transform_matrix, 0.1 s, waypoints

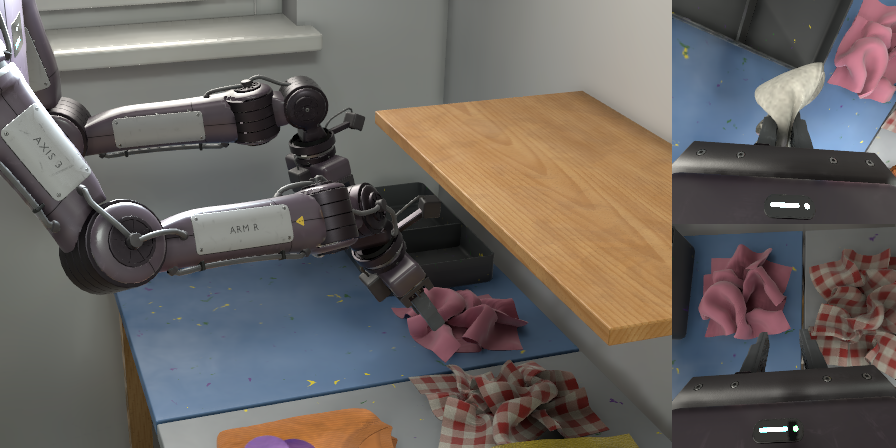R 650 -53 85, 53 16 -83, 25 -97 -2, 38. L 555 178 114, 22 -3 -98, 43 -89 12, 14. Base. Camera 300 -1371 845, 15 90 -42, 99 -16 1
right matrix: 0.808 0.249 0.535 0.650 0.194 -0.968 0.158 -0.053 0.557 -0.024 -0.830 0.085; gripper: 0.038
left matrix: 0.874 0.434 0.220 0.555 0.450 -0.893 -0.025 0.178 0.185 0.121 -0.975 0.114; gripper: 0.014
base: 0.000 0.000 0.000

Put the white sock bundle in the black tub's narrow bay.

right matrix: 0.811 0.244 0.532 0.650 0.186 -0.969 0.162 -0.054 0.555 -0.033 -0.831 0.085
left matrix: 0.885 0.361 0.294 0.598 0.377 -0.926 0.004 0.191 0.274 0.107 -0.956 0.114; gripper: 0.013
